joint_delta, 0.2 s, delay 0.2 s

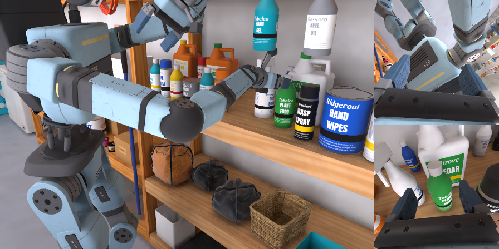R joints 75 20 -79 84 -152 29 -130, 770 45 1336, 74 62 -26, 65 -76 -1, 80. L joints 104 -15 -76 70 -38 102 -136, 358 -227 1529, -66 -1 -75, -60 -59 54, 94. Torso joints 540. Camera 478 -1024 1597, -4 93 -37, 100 3 -2

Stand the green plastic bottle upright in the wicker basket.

R501483502475493495500500 L499502500502500499500500
